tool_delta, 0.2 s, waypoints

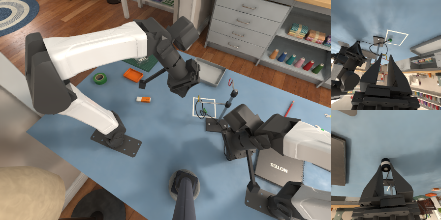R 239 605 178, -6 96 26, -98 0 -22, 23. L 59 476 366, 55 83 -7, 12 0 99, 20. Camera 631, 0 85 53, 100 0 0

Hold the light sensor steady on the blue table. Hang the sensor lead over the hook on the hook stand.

R500500500500500500499 L505500474
